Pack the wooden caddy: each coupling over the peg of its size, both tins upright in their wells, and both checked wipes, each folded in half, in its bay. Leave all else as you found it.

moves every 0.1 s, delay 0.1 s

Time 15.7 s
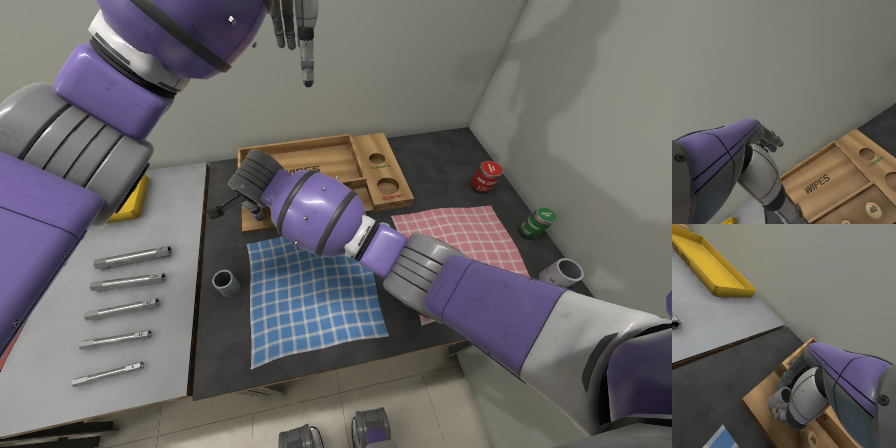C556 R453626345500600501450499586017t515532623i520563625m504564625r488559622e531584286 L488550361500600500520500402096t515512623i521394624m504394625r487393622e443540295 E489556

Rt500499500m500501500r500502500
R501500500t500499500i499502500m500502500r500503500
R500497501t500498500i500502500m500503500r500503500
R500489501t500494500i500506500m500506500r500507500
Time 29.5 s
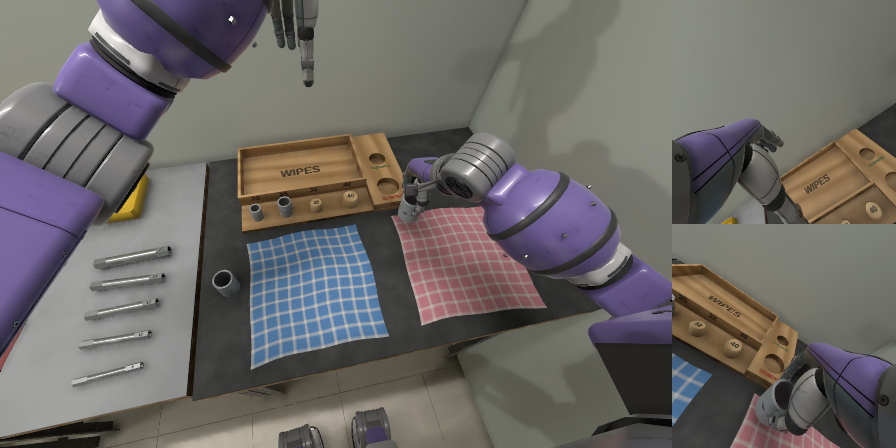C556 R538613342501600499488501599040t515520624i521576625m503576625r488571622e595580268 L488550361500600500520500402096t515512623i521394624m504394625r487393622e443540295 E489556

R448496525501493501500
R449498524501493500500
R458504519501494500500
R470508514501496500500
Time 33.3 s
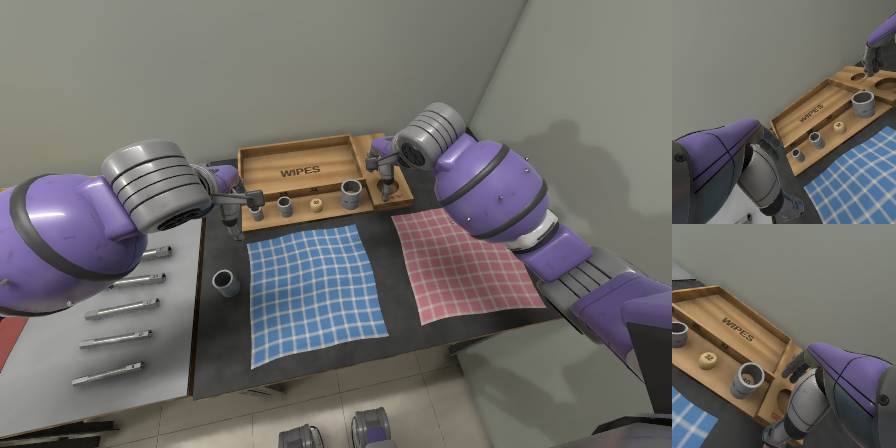C556 R527609352500600500480500598071t515504625i521590626m504590625r487590622e584582278 L456598318500600500516500401062t515492624i521415626m504414625r488413622e396565255 E489556

R552490488499504500500e541479477 L475540466500501500500
R551491488500504500500e540476476 L482536474
R553491489500505500500 L487531482
R552493488499505500500 L494519491499500500500
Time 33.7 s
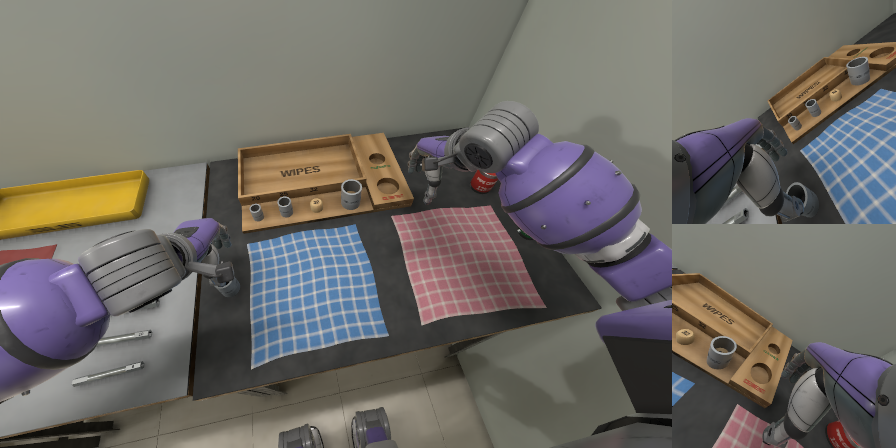C556 R548605347500600500485500599071t515504625i521590626m504590625r487590622e601574268 L447614305500600501515501401063t515492624i521415626m504414625r488414622e388565236 E489556

R553490489500504500500
R552491488500504500500
R549491488500504500500
R541492490499504499500
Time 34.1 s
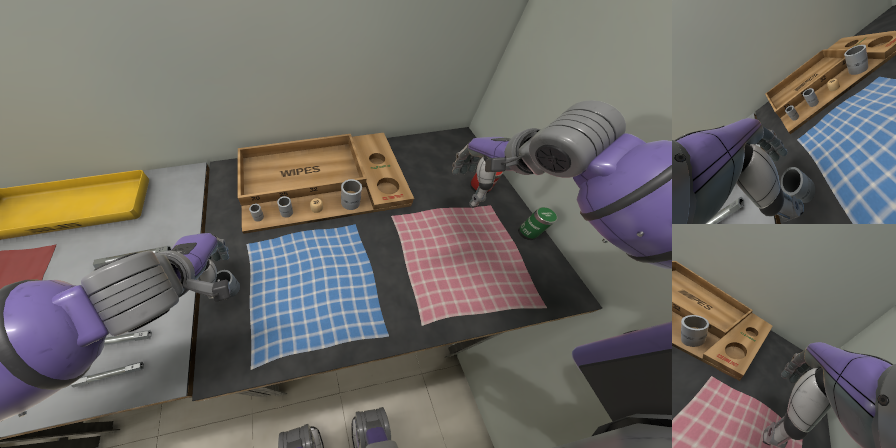C556 R566602343499600500490499600071t515504625i521590626m504590625r487590622e615562256 L446619302500600500515500401063t515492624i521415626m504414625r488414622e387565233 E489556

R532494493499503499500
R518497497
hold
hold
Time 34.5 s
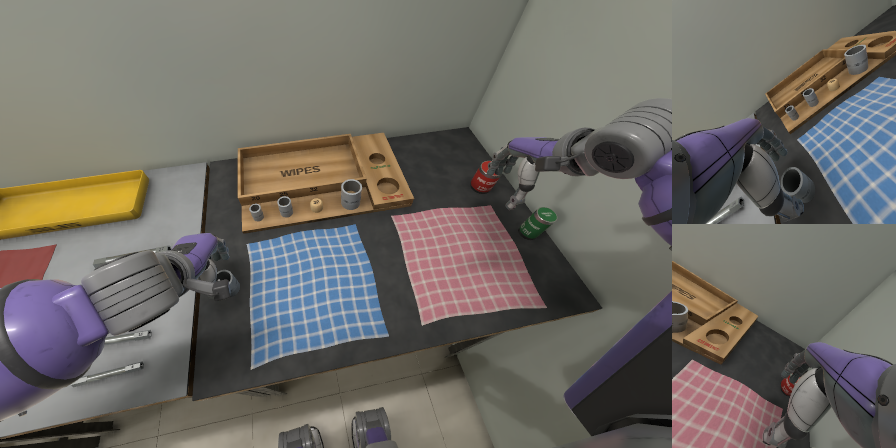C556 R582599339500600500495500600071t515504625i521590626m504590625r487590622e619556249 L446619302500600500515500401063t515492624i521415626m504414625r488414622e387565233 E489556

hold
L500508501t500493500i500505500m500506500r500506500
R500500499 L500516501t500488500i500511500m500511500r500511500
L500520500t500488500i500511500m500512500r500512500
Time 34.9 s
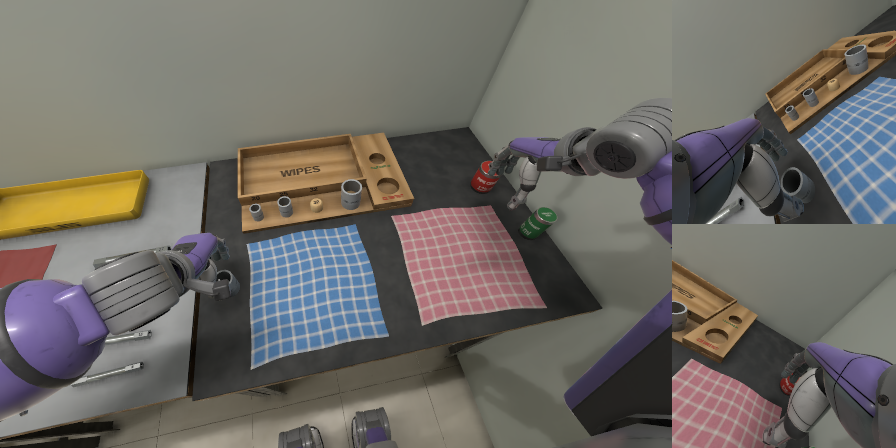C556 R582599339500600500495500600071t515504625i521590626m504590625r487590622e619556249 L446619302500600500515500401062t515492624i521415626m504414625r488414622e388565233 E489556

L500517500t500489500i500512500m500512500r500512500
L500510500t500498500i500503500m500501500r500506500
L500504500t501485497i500510498m500504499r500505500
Lt502471490i500516495m500508497r500503500
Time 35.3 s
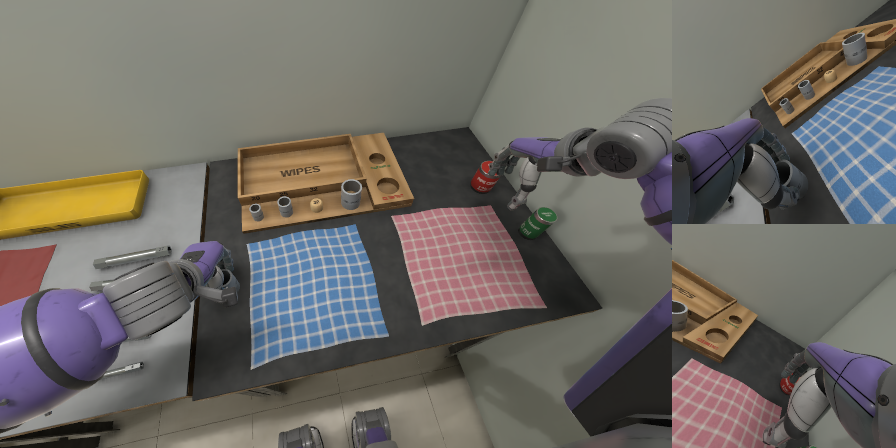C556 R582599339500600500495500600071t515504625i521590626m504590625r487590622e619556249 L446626302500600500515500401035t515479625i521429626m504429626r488430622e389568232 E489556

Lt504463485i499522493m500512496
Lt504466486
Lt504465486i499524492m501515495r500503500
Lt503468488i499523493
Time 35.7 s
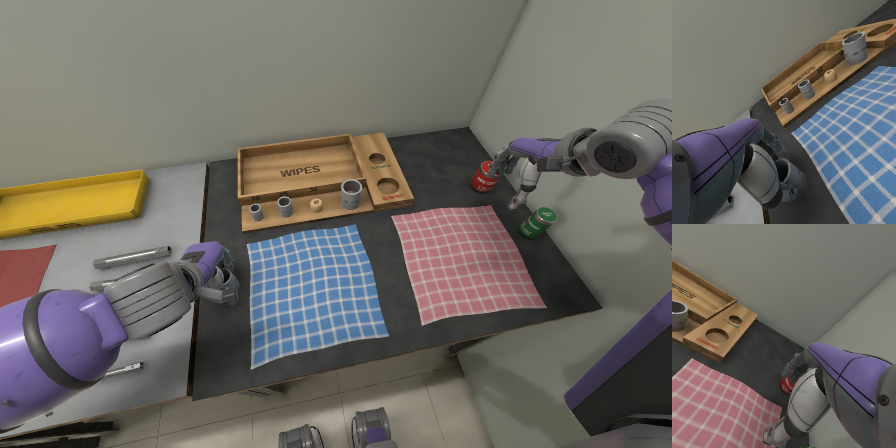C556 R582599339500600500495500600071t515504625i521590626m504590625r487590622e619556249 L446626302500600500515500401030t515473623i521430625m504428625r488432622e389568232 E489556

Lt503471489i499521493m501513496
L501498501t502476493i499516496m500511497
L505489506500501500500t502481495i500513497m500508498
L511480513t502484496i499511498
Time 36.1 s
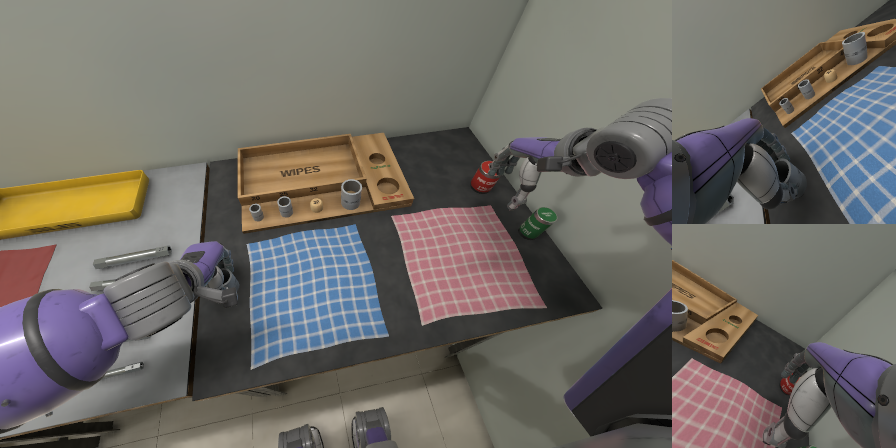C556 R582599339500600500495500600071t515504625i521590626m504590625r487590622e619556249 L446626302500600500515500401030t515474624i521430625m504429625r488435622e389568232 E489556

L521478525t501485496i499510498m501507498
L531481535500501500500t501487497i499509498e524512542
L537484542e531512548
L538485543500501500500t501484496i500511497m500507498e534509547
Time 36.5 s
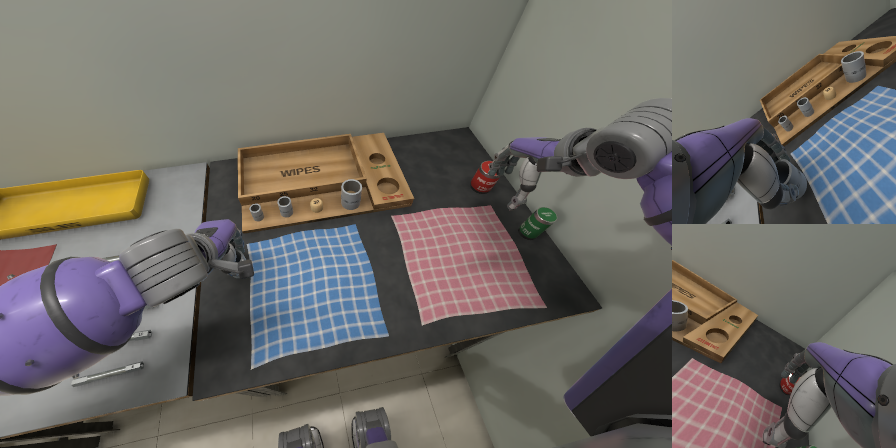C556 R582599339500600500495500600071t515504625i521590626m504590625r487590622e620556249 L454618312500600500513500401031t515476624i521430626m504429625r488435622e395571243 E489556

L537487542500501500500t502482495e536506544
L537487542500502500500t502481495
L538489544i499511497m500507498
L538491544501501500500t502480495i499512497m500508498
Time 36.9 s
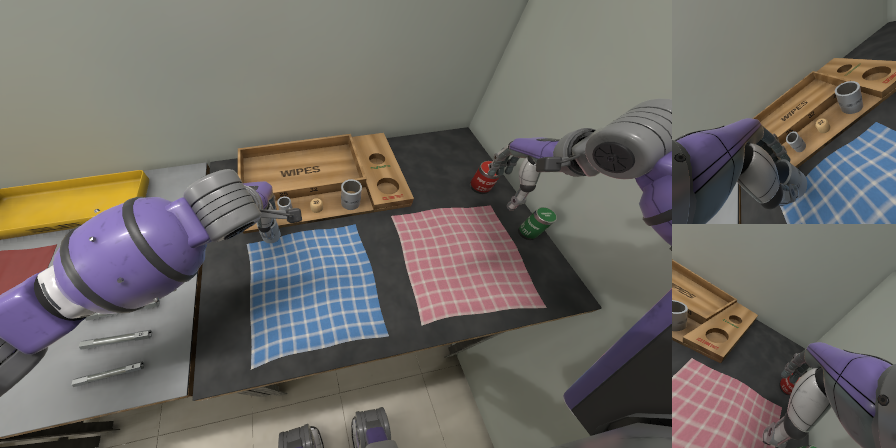C556 R582599339500600500495500600071t515504625i521590626m504590625r487590622e619556249 L469613329500600499512499401031t515476624i521431625m504429625r488435622e409573262 E489556

L538498544501501500500t502480494
L536505542
L529512533501501500500e534496520
L519515522e523498511
